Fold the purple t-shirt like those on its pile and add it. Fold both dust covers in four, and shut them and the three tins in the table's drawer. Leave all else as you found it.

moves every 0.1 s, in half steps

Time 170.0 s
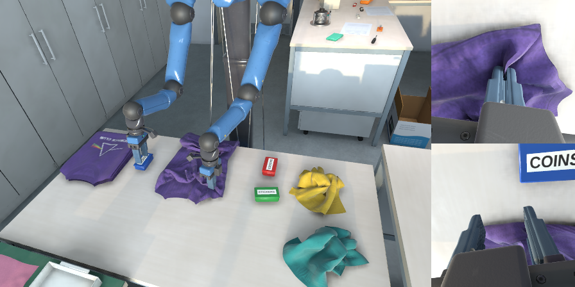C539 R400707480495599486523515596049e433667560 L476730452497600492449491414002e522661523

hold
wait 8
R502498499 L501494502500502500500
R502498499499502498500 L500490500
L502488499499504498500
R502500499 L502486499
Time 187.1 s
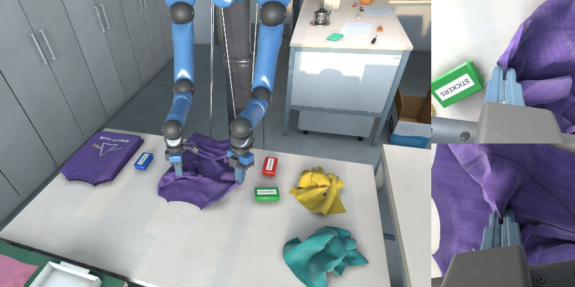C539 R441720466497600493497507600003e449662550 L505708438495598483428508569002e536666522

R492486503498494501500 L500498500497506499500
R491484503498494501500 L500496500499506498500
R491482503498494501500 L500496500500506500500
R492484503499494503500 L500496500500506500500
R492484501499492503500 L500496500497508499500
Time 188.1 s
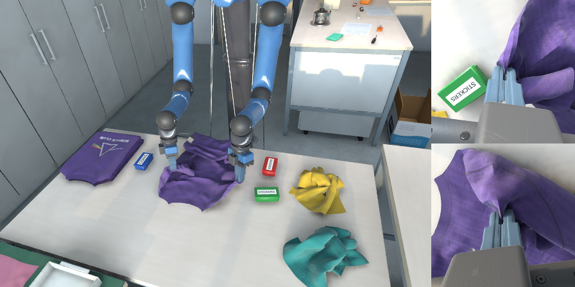C539 R435712467495599487472511595003e447665553 L505707438494598480440512579002e536666523

R478482503498474507500 L500492500497512499500
R478482503496472506500 L501492502497512499500
R476484504496472506500 L501492502495512498500
R475484507498472507500 L501490504495512498500
R474484505498472507500 L501490504497512499500
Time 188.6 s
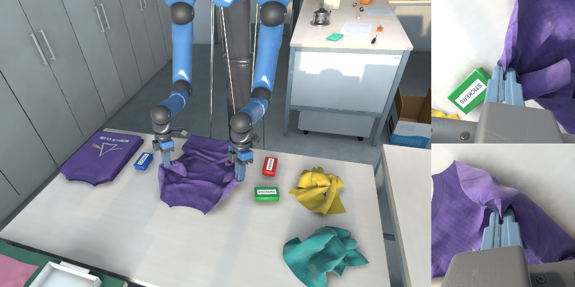C539 R429707468493598483447511584003e445666555 L505704439493597477450516585002e536667524

R476484504498472507500 L501490502497512499500
R476484504496472508500 L501490502497512497500
R477486506496472506500 L501490504497514497500
R479486505498472505500 L501490504497514499500
R479486507498470507500 L501490502496512499500
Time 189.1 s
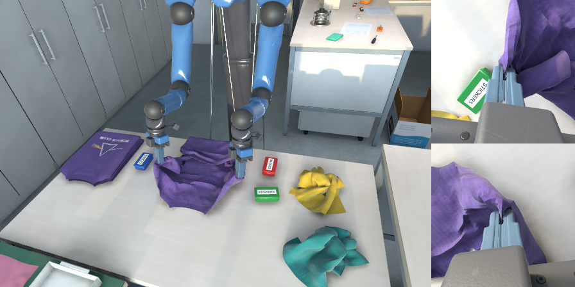C539 R422703469492597478426509566003e442668558 L506702439492597476461519590002e537668525

R481488507499468509500 L501492502495512498500
R483490506499468511500 L501492504497512497500
R481490507499468511500 L501492504497512497500
R481490507499468511500 L503494503497512497500
R482490508501468510500 L503494503497512497500
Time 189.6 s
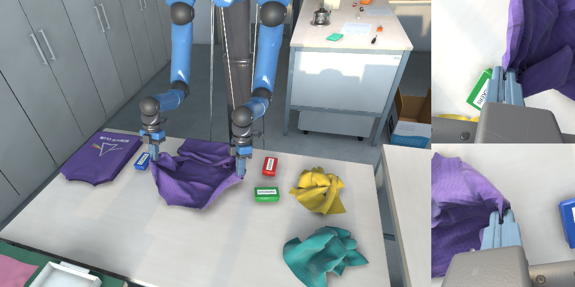C539 R417700471490596475409502540003e441669560 L506700440492596473472523593002e537669527

R482492508501468510500 L503492503495512498500
R484492508499468511500 L503492503495512498500
R484490508499468511500 L503492503497512497500
R484490508501470510500 L501492504497510497500
R486492509501470510500 L501494504497510499500
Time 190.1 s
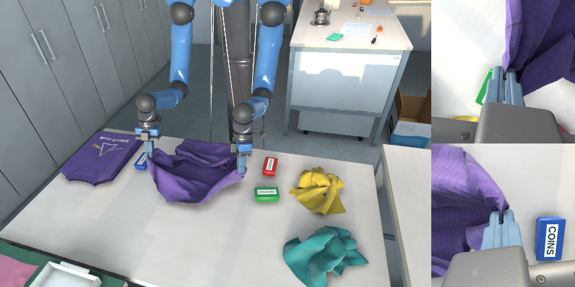C539 R412698473489595472401492511003e439670562 L507698441491595471483528595002e538670528

R486492509499468511500 L504494505496512499500
R486492509499468511500 L504492505495512498500
R489492510499470511500 L504492505497512497500
R491492510501470510500 L503492503497512497500
R490492508501470510500 L503492503497510497500
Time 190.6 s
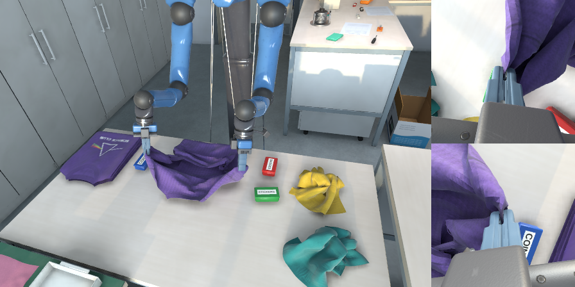C539 R409696476489594469403482481003e438671564 L507696442490594468495531595002e539671530

R493492509501472510500 L504492505497510497500
R495492510499472511500 L504492505495510498500
R495490510499474511500 L504492505495510498500
R495492510501476510500 L505492507495508498500
R494492508501476510500 L505492507496508499500
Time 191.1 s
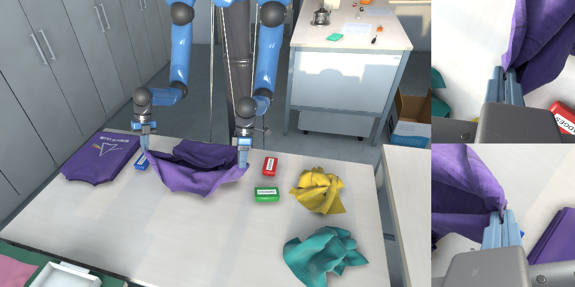C539 R407694478488593467414473457003e438672567 L508694443489593465504535594002e540672532

R494492508499476511500 L504492505497508499500
R495490510499476511500 L506492504497508497500
R495490510499476511500 L506492506495508498500
R495492510501478510500 L505492507495508498500
R497492510501478510500 L505492507497508497500
